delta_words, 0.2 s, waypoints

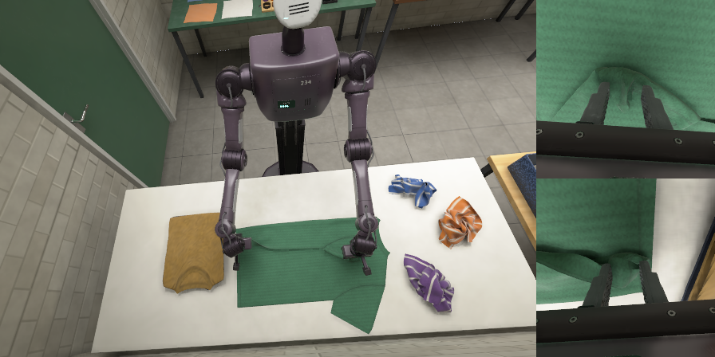R -223 1178 266, -2 95 30, -100 0 -7, 32. L 269 1170 195, 0 100 -3, -100 0 -7, 38. Base. Camera 2014, -8 89 45, 100 9 0

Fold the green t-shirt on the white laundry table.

R right 0 tipnear 1 open 10 L away 1 tipaway 0 open 4 B500500500
